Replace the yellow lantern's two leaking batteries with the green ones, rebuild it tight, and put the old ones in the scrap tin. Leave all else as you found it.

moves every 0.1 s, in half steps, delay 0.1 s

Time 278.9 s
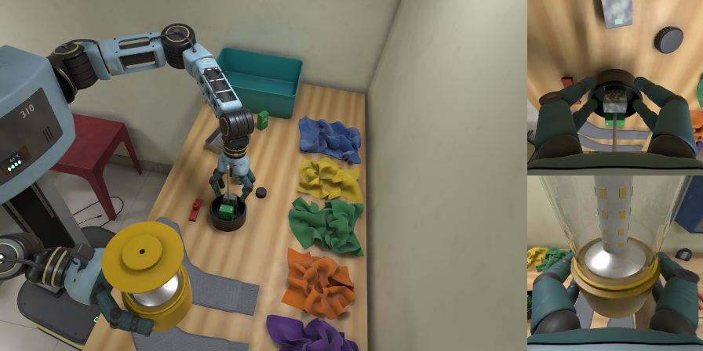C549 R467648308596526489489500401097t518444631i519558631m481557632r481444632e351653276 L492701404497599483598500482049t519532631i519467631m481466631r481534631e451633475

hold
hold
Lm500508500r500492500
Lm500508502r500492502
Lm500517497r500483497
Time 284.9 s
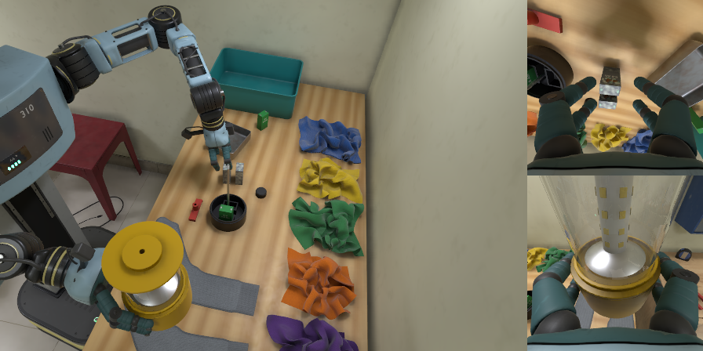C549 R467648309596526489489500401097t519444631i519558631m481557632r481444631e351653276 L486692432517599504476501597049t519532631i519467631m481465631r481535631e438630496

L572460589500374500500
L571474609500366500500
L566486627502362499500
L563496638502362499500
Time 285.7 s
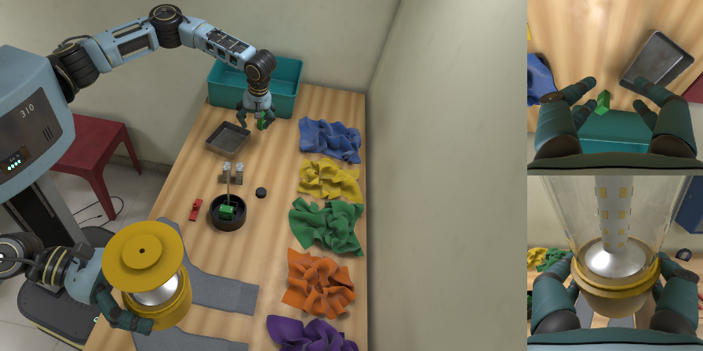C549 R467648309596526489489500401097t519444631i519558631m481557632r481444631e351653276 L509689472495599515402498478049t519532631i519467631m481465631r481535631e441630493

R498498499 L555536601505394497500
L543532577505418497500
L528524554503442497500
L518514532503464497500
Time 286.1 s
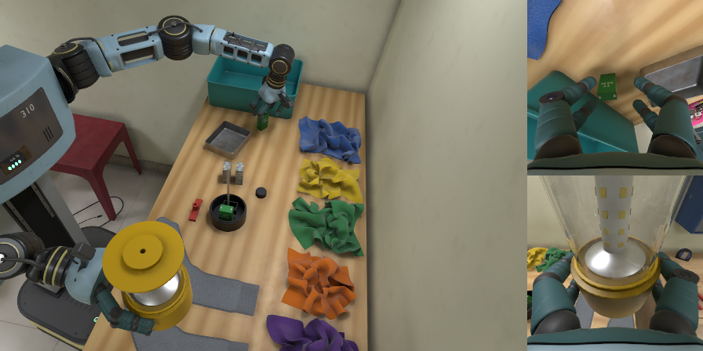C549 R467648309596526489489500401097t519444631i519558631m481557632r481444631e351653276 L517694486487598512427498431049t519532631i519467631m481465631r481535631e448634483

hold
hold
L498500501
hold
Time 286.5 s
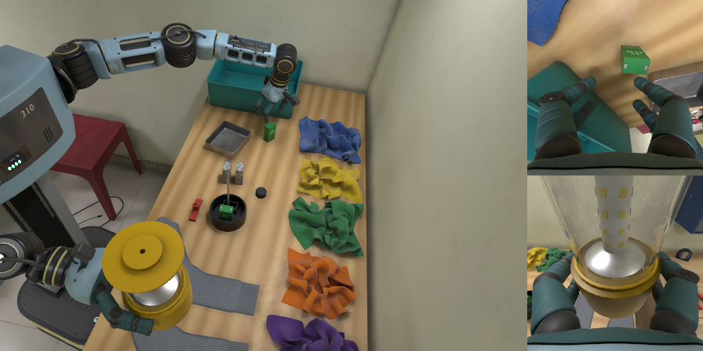C549 R467648309596526489489500401097t519444631i519558631m481557632r481444631e351653276 L519695488487598512433500426049t519532631i519467631m481465631r481535631e449635480

hold
hold
L496494499500510500500
L497488495500524500500
L496484491500554500500
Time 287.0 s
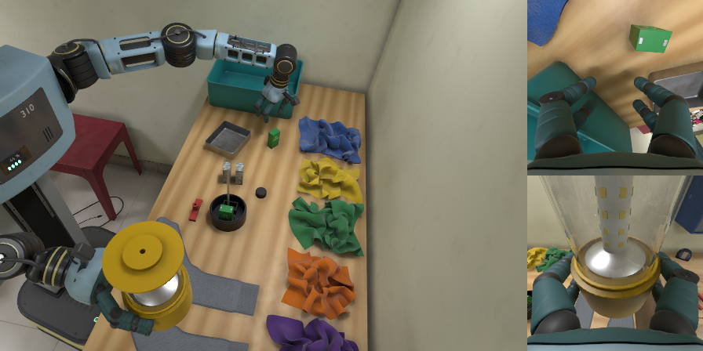C549 R467648309596526489489500401097t519444631i519558631m481557632r481444631e351653276 L519695488487598512431500428049t519532631i519467631m481465631r481535631e449635481

L496482486500582500500
L492484483500610500500
L490486485500626500500e467482551
L487488486500634500500
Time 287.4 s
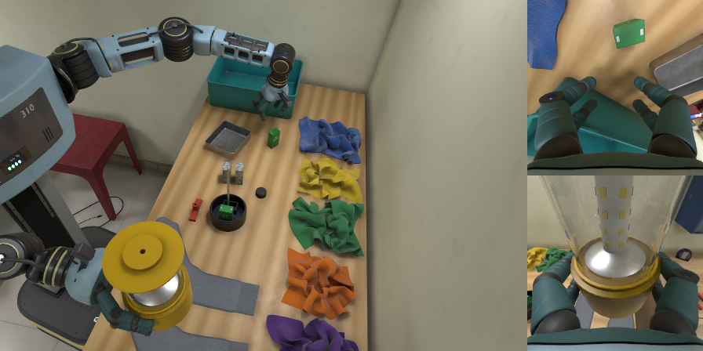C549 R467648309596526489489500401097t519444631i519558631m481557632r481444631e351653276 L519693486495598517405500469049t519532631i519467631m481465631r481535631e445632488

L486490490500638500500
L484492489499638502500
L486492492499638502500
L488494492500638500500e466508540
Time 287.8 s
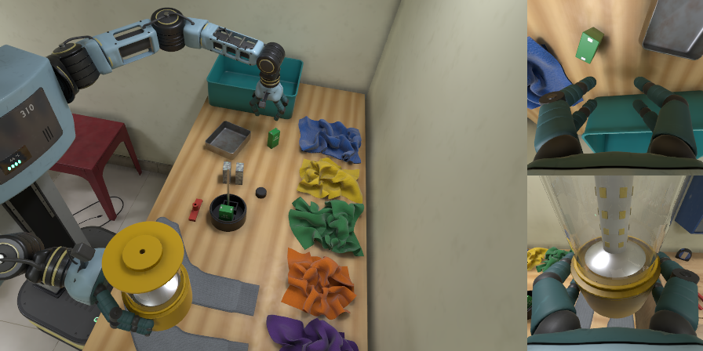C549 R467648309596526489489500401097t519444631i519558631m481557632r481444631e351653276 L517691484508598516411500547049t519532631i519467631m481465631r481535631e438632497

L490498491500638500500e470508533
L491502489500638500500e476504525
L493508488500640500500
L496512486500640500500
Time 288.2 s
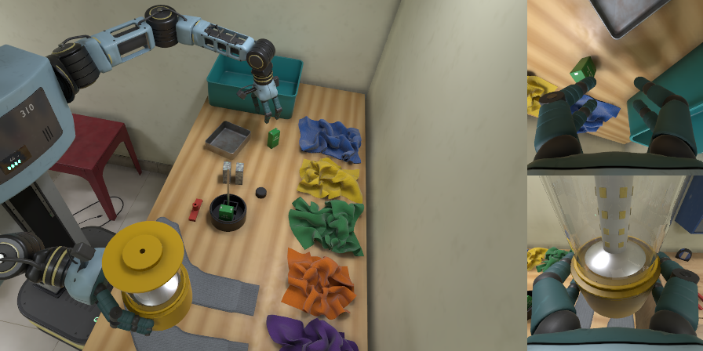C549 R467648309596526489489500401097t519444631i519558631m481557632r481444631e351653276 L516691482517598505472500596049t519532631i519467631m481465631r481535631e433633503

L497514487500638500500
L499514487500628500500
L499514489500612500500
L498510491500586500500
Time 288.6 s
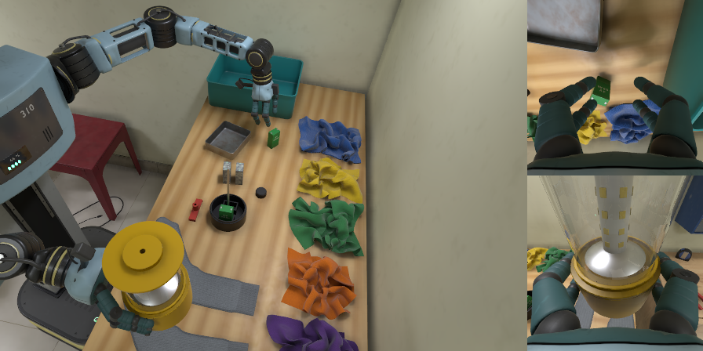C549 R467648309596526489489500401097t519444631i519558631m481557632r481444631e351653276 L516694480515598492547500588049t519532631i519467631m481465631r481535631e433635502

L498506493501558498500
L497502495501532498500
hold
hold
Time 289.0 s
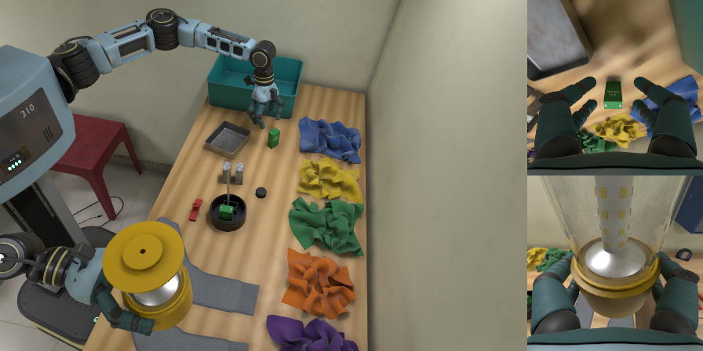C549 R467648309596526489489500401097t519444631i519558631m481557632r481444631e351653276 L516695478512598487574500568049t519532631i519467631m481465631r481535631e434636502

hold
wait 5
L499504498
L499512496
L502526492
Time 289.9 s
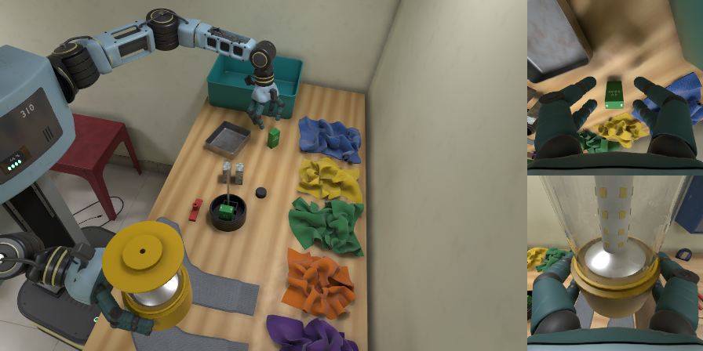C549 R467648309596526489489500401097t519444631i519558631m481557632r481444631e351653276 L516696478512598487574500567049t519532631i519467631m481465631r481535631e434636501

L505534491
L504534493e515498485
L504526495500500500500e514502487
L501514498e511500491
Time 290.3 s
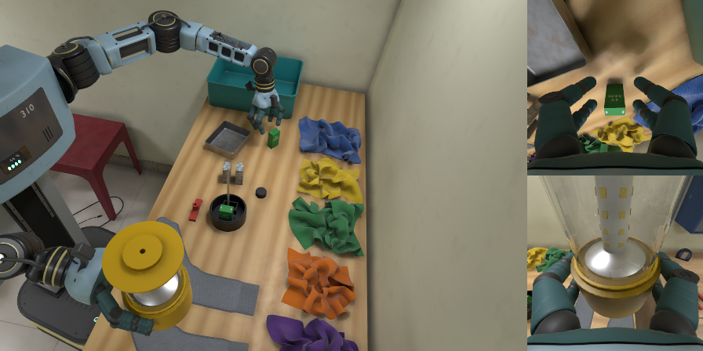C549 R467648309596526489489500401097t519444631i519558631m481557632r481444631e351653276 L517702477512598487574500567049t519532631i519467631m481465631r481535631e436636500

hold
hold
hold
hold
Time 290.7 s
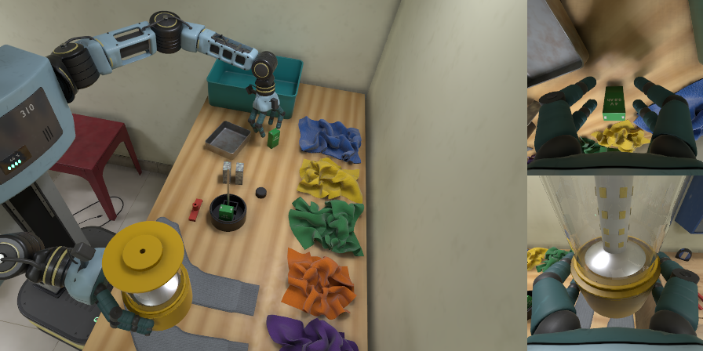C549 R467648309596526489489500401097t519444631i519558631m481557632r481444631e351653276 L517703477512598487574500567049t519532631i519467631m481465631r481535631e437636499

L496490501
L495482503
L493470504
L490462506
L490462507
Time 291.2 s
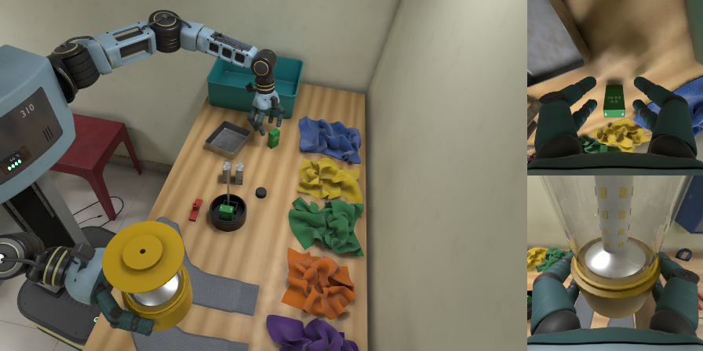C549 R467648309596526489489500401097t519444631i519558631m481557632r481444631e351653276 L517700477512598487574500567049t519532631i519467631m481465631r481535631e435636500

L492468506
hold
hold
hold
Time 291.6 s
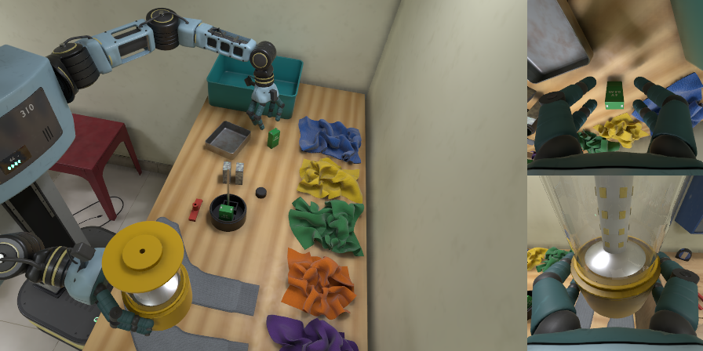C549 R467648309596526489489500401097t519444631i519558631m481557632r481444631e351653276 L516696478512598487574500567049t519532631i519467631m481465631r481535631e434635501

hold
L499494498
L502492494
L505492489500498500500
L509496484
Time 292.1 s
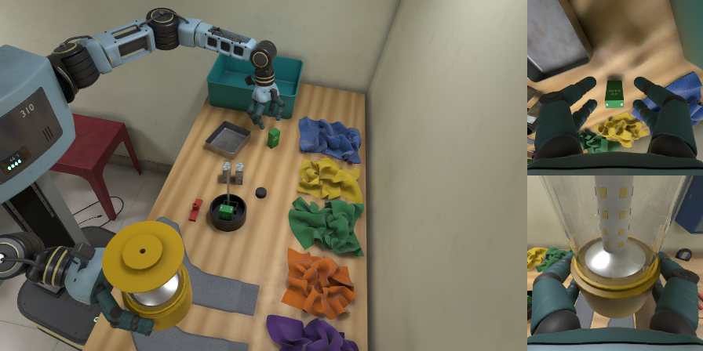C549 R467648309596526489489500401097t519444631i519558631m481557632r481444631e351653276 L517695478512598487574500567049t519532631i519467631m481465631r481535631e435635501

L509500482500496500500
L509502484500496500500
L506502487
hold
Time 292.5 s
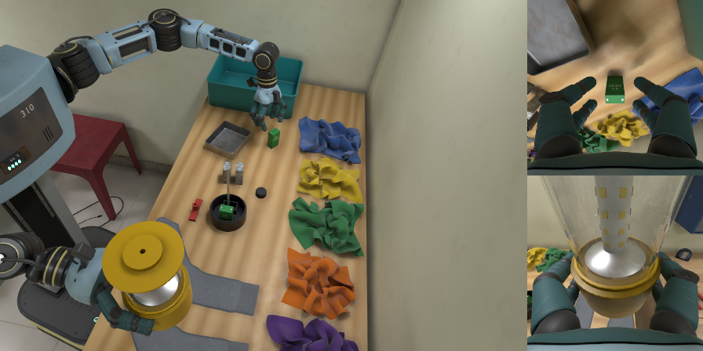C549 R467648309596526489489500401097t519444631i519558631m481557632r481444631e351653276 L518695475512599487573500569049t519532631i519467631m481465631r481535631e437635498

hold
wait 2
L498504499
L501512498
L501526496
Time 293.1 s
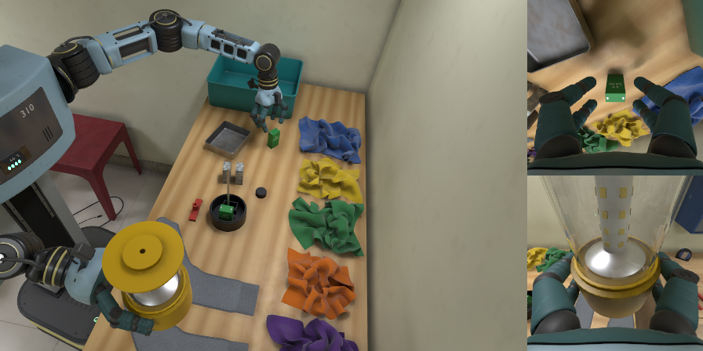C549 R467648309596526489489500401097t519444631i519558631m481557632r481444631e351653276 L519696474512598487573500569049t519532631i519467631m481465631r481535631e438635498

L504534495500498500500
L502534494
L501526496
L499516498
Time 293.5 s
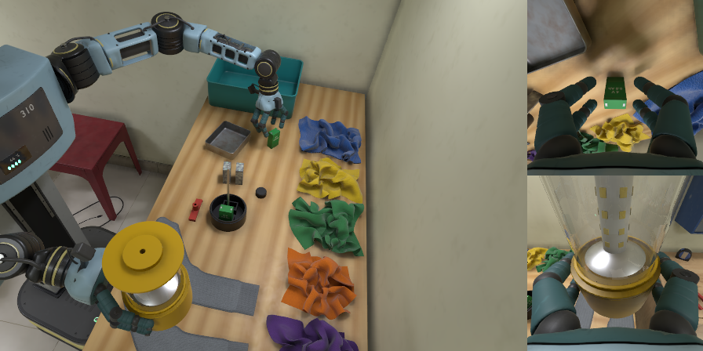C549 R467648309596526489489500401097t519444631i519558631m481557632r481444631e351653276 L520701473511599487572501569049t519532631i519467631m481465631r481535631e439636497

hold
hold
L498498499
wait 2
Lm500511501r500489501
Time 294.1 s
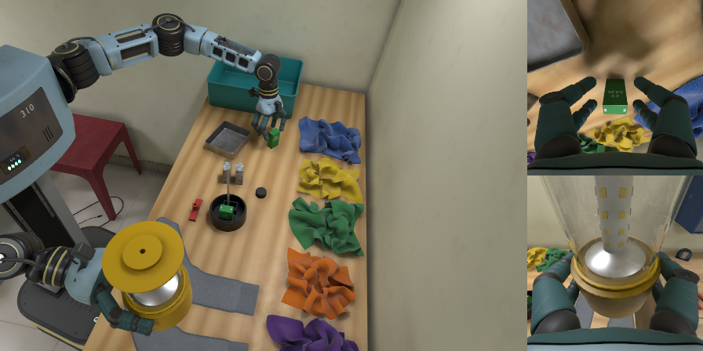C549 R467648309596526489489500401097t519444631i519558631m481557632r481444631e351653276 L520703473512599487572500569049t519532631i519467631m481465631r481535631e439637496

Lm500514499r500486499
Lm500517497r500483497
Lm500517496r500483496
Lm500517495r500483495
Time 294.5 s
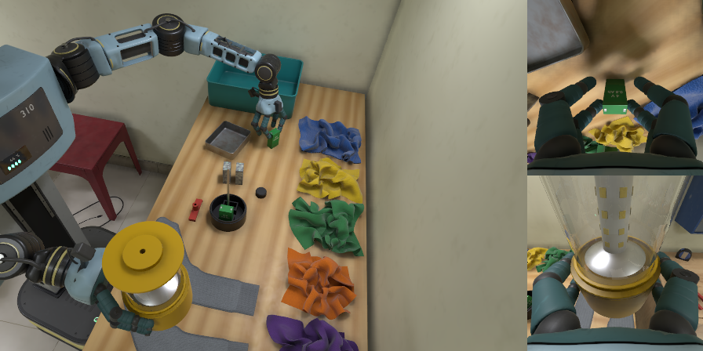C549 R467648309596526489489500401097t519444631i519558631m481557632r481444631e351653276 L520703473512599487572500569049t519532631i519467631m481477630r481523630e439637496

Lm500517495r500483495
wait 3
L497486497
L494474492500504500500
L489460472500512500500
L484452446500522500500e504482493
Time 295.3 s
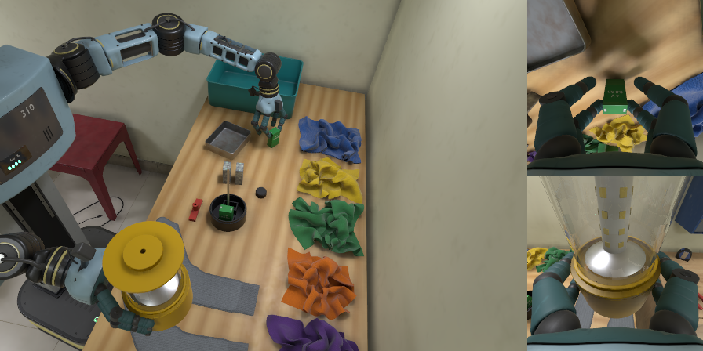C549 R467648309596526489489500401097t519444631i519558631m481557632r481444631e351653276 L520700472511599487573500568049t519532631i519467631m481477630r481523630e439636497

L476456408500536500500e511480484
L471464375500550500500e518478472
L469472354500558500500e528480458
L467476345498562499500
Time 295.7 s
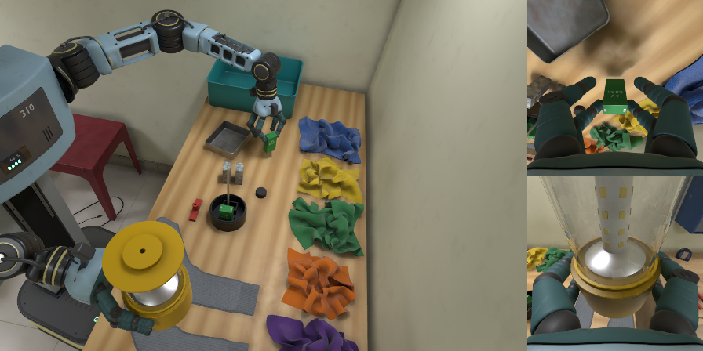C549 R467648309596526489489500401097t519444631i519558631m481557632r481444631e351653276 L516694454508599485588500548049t519532631i519467631m481477630r481523630e441632493

L463474346498564499500
L453476350498564499500
L441474356498562499500e527488447
L426478365498558499500e521484454
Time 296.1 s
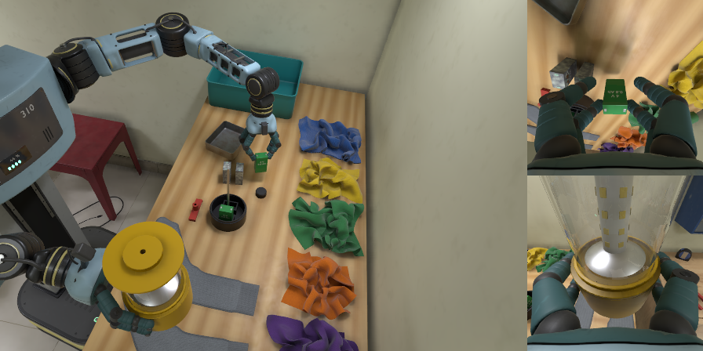C549 R467648309596526489489500401097t519444631i519558631m481557632r481444631e351653276 L509690428502599483599500513049t519532631i519467631m481477630r481523630e446630484

L419482382499550502500e515484461
L418488400499540502500e514488466
L433496421499528502500e510494474
L450504440498520499500e508496477
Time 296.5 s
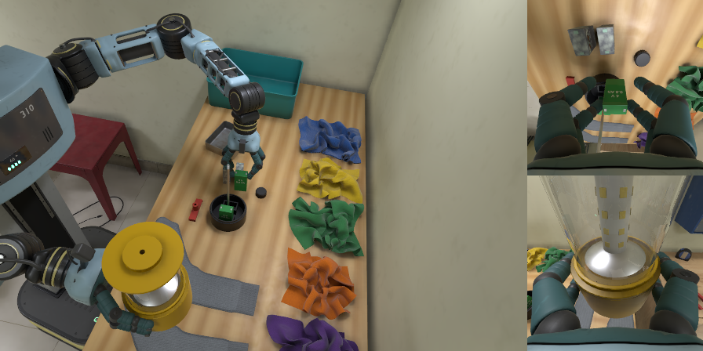C549 R467648308596526489489500401097t519444631i519558631m481557632r481444631e351653276 L496688410498599483599500487049t519532631i519467631m481477630r481523630e449628479

L470510460e507500481
L484510475e506504485
hold
hold
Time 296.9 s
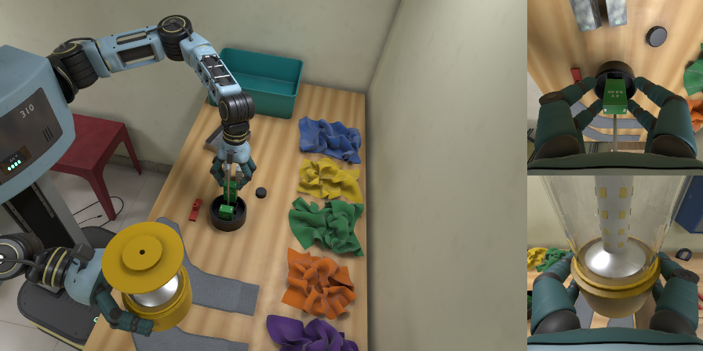C549 R467648308596526489489500401097t519444631i519558631m481557632r481444631e351653276 L492690404497599483598500482049t519532631i519467631m481477630r481523630e450628476

hold
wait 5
L498504501
L498512501499500502500
L498524501
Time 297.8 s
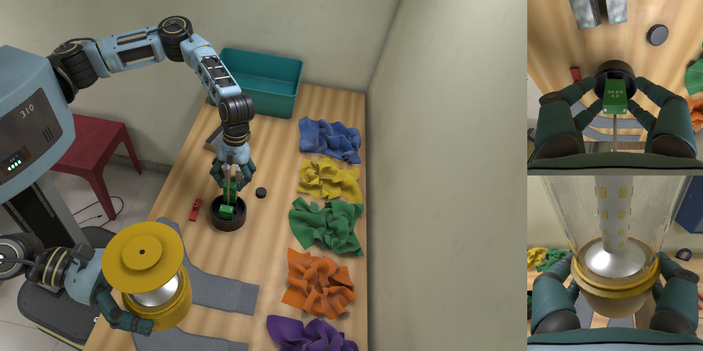C549 R467648308596526489489500401097t519444631i519558631m481557632r481444631e351653276 L492691404497598483598500483049t519532631i519467631m481477630r481523630e450629476

L498532501498500501500
L498534501
L498532501
L498532501
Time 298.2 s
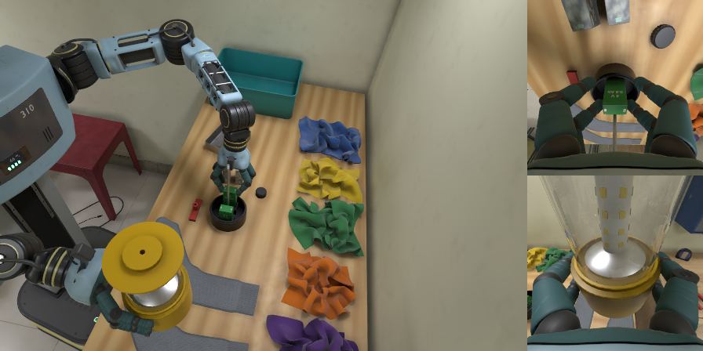C549 R467648308596526489489500401097t519444631i519558631m481557632r481444631e351653276 L492696404496598482598501482049t519532631i519467631m481477630r481523630e450631476

L498530501
L498526501
L498520501
hold
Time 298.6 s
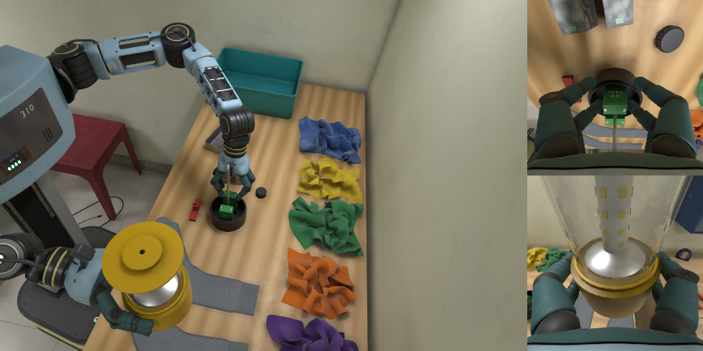C549 R467648308596526489489500401097t519444631i519558631m481557632r481444631e351653276 L492701404496598482598501483049t519532631i519467631m481477630r481523630e450633476

hold
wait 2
Lm500487500r500513500
hold
Lm500486500r500514500
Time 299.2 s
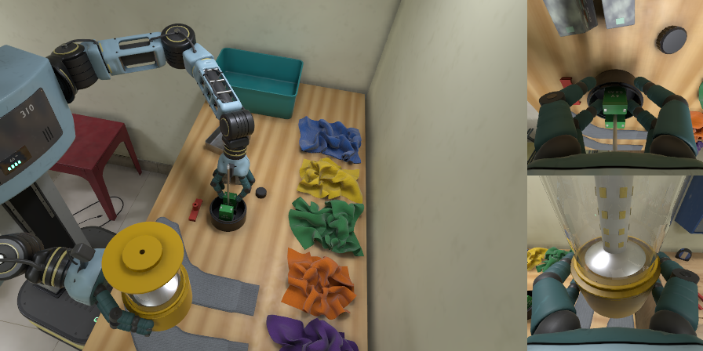C549 R467648308596526489489500401097t519444631i519558631m481557632r481444631e351653276 L492702404496598482598501483049t519532631i519467631m481474630r481526630e450633476

Lm500490500r500510500
Lm500498500r500502500
Lm500502501r500498501
hold
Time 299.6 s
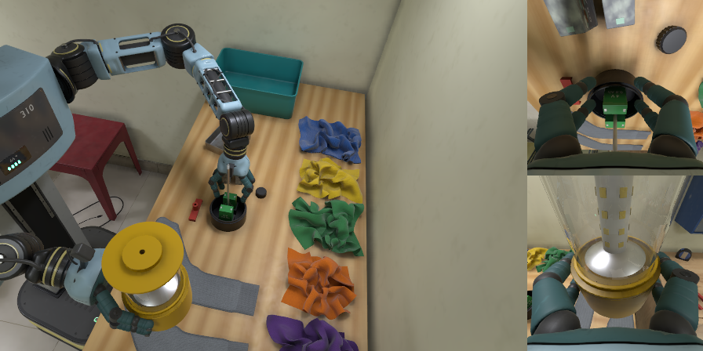C549 R467648308596526489489500401097t519444631i519558631m481557632r481444631e351653276 L492702404496598482598501483049t519532631i519467631m481463630r481537630e450633476

hold
Lm500501500r500499500
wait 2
L498488506
L498472508500498500500
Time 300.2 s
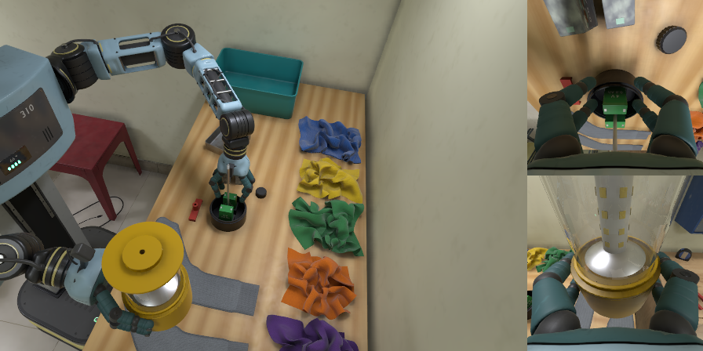C549 R467648308596526489489500401097t519444631i519558631m481557632r481444631e351653276 L492701404496598482598501483049t519532631i519467631m481466631r481534631e450633476

L487450509498486499500e492476514
L472438504498468499500
L445444497496436499500
L422462490492408498500
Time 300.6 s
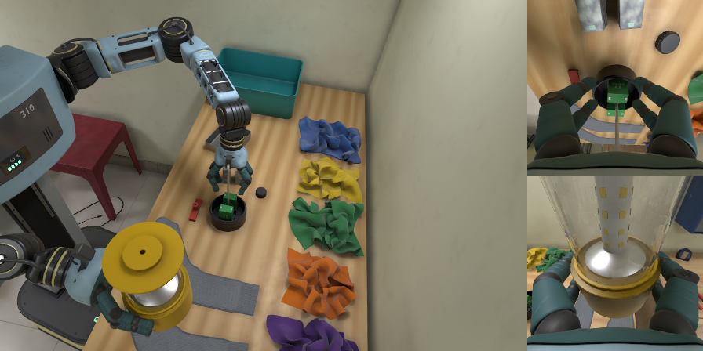C549 R467648308596526489489500401097t519444631i519558631m481557632r481444631e351653276 L489693405500598480600500499049t519532631i519467631m481466631r481534631e448629480

L403494489490384497500e476484541
L393522488488372497500e482486528
L391546488489368495500
L396558485489370495500
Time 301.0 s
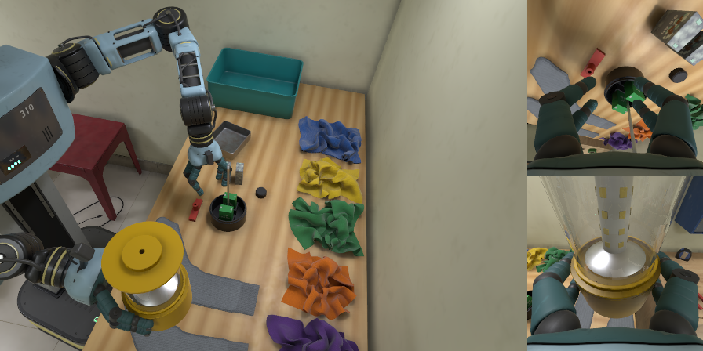C549 R467648309596526489489500401097t519444631i519558631m481557632r481444631e351653276 L473695403517597482577498564049t519532631i519467631m481466631r481534631e445627486

L408558480491384493500
L424552476493402494500
L444538478495428495500
L461524483497452497500
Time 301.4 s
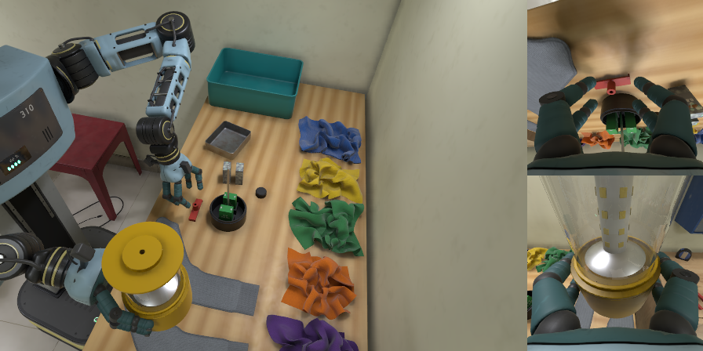C549 R467648308596526489489500401097t519444631i519558631m481557632r481444631e351653276 L460704400529595492528499596049t519532631i519467631m481466631r481534631e449627476

L477512492498474499500
hold
hold
hold
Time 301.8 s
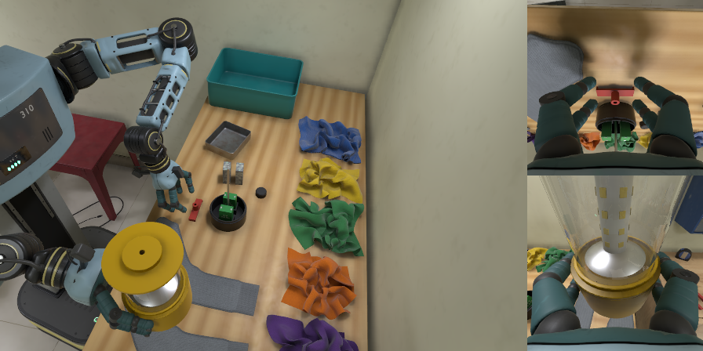C549 R467648308596526489489500401097t519444631i519558631m481557632r481444631e351653276 L457705398530595495516500599049t519532631i519467631m481466631r481534631e451628473

hold
L504504501
L508512500e502500494
L516522501
L521528500
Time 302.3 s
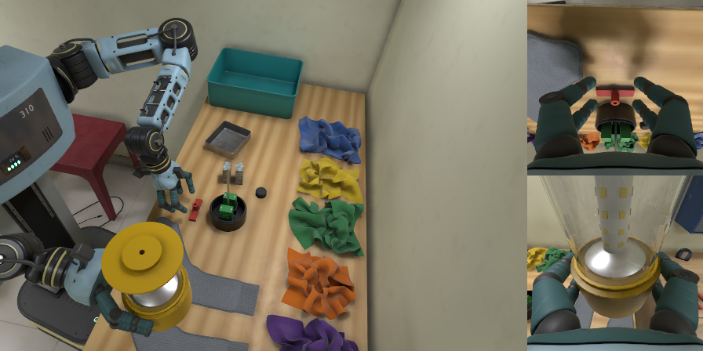C549 R467648308596526489489500401097t519444631i519558631m481557632r481444631e351653276 L458707398530595495517500599049t519532631i519467631m481466631r481534631e451628472

L521528500
L517522499
hold
hold
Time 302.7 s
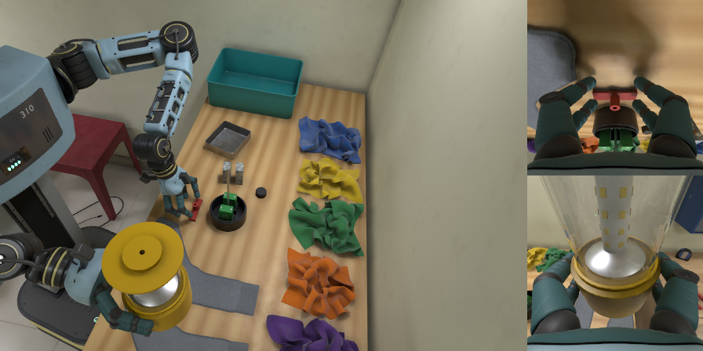C549 R467648308596526489489500401097t519444631i519558631m481557632r481444631e351653276 L462711398530595495517500599049t519532631i519467631m481466631r481534631e452630471

L499500502
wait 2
Lm500512500r500488500
Lm500515499r500484498
Lm500517497r500483497
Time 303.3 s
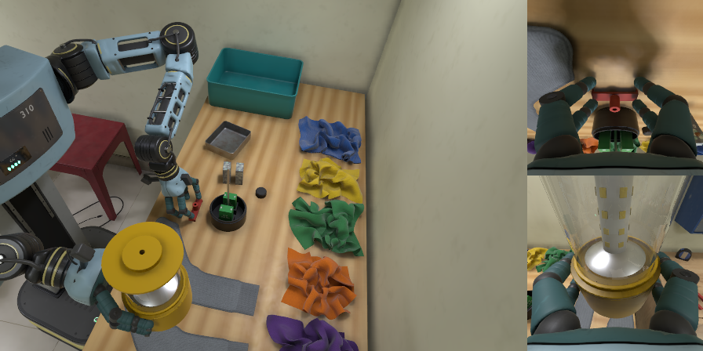C549 R467648308596526489489500401097t519444631i519558631m481557632r481444631e351653276 L462711398530595495517500599049t519532631i519467631m481470631r481529631e452630471

Lm500517495r500483495
Lm500517494r500483494
Lm500516493r500484493
Lm500516493r500484493
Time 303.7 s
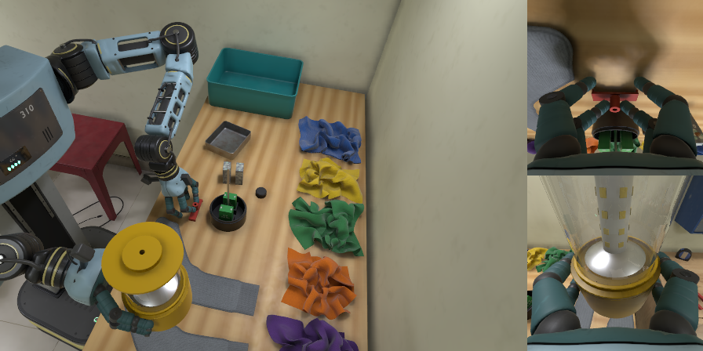C549 R467648308596526489489500401097t519444631i519558631m481557632r481444631e351653276 L462711398530595495517500599049t519532631i519467631m481486628r481513628e452630471

hold
Lm500515493r500485493
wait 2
L498488501
L500472500
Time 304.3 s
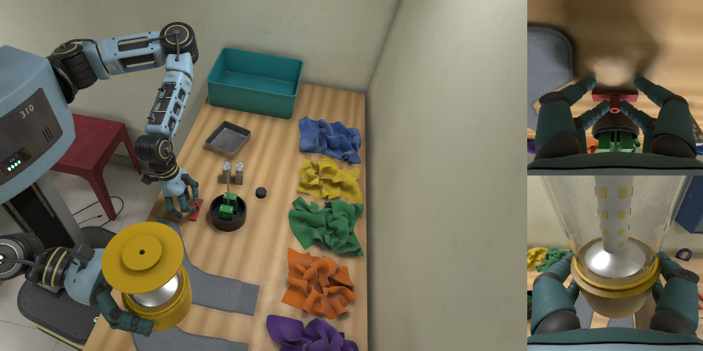C549 R467648308596526489489500401097t519444631i519558631m481557632r481444631e351653276 L462711398530595495517500599049t519532631i519467631m481487628r481513627e452630471

L504444499
L513416499
L521388500e484454518
L530370498e482446514
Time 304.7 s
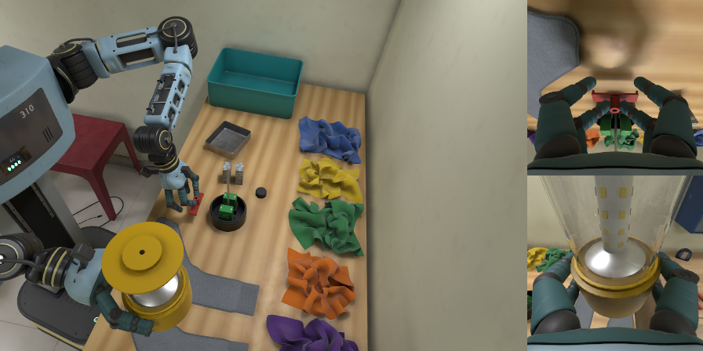C549 R467648308596526489489500401097t519444631i519558631m481557632r481444631e351653276 L464699397530595495517500599049t519532631i519467631m481487628r481513627e450625474

L534360497
L537356496
L538354496499500502500
L541358495
